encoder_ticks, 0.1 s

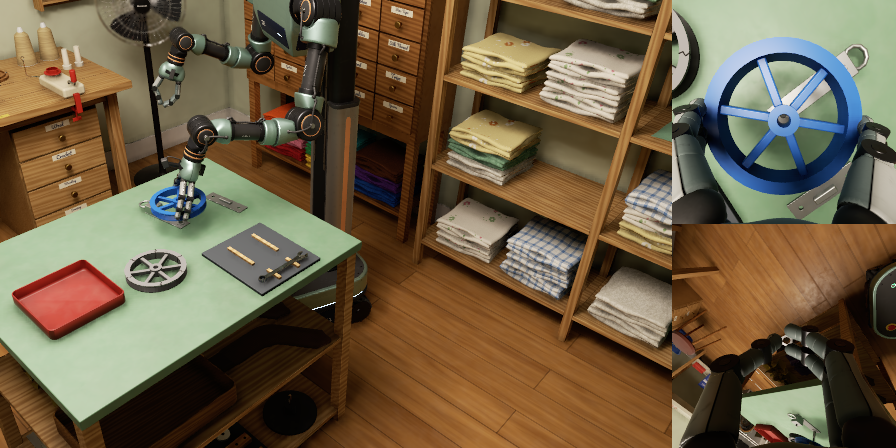R joints -8 11 125 9 -95 -156, 442 -272 138, 37 -1 -93, -88 30 -36, 2, tips 0 -11 145, 12 9 147, -12 8 146. L joints 12 16 91 20 -81 80, 563 315 79, 36 -7 -93, -18 -98 1, 126, tips 0 86 139, 12 -85 140, -12 -87 138. Torso joints 786. Base. Camera 923 1916 1087, -40 -73 -56, -89 46 4
1962,2175,3471,2153,968,269,2,0,-11,145,12,9,147,-12,8,146,2182,2227,3078,2274,1124,2959,126,0,86,139,12,-85,140,-12,-87,138,786,0,0,2048

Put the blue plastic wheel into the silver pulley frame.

1962,2176,3471,2154,969,269,0,0,-6,143,12,6,146,-12,3,144,2179,2227,3066,2281,1140,2949,126,0,73,145,12,-76,144,-12,-75,144,787,0,0,2048
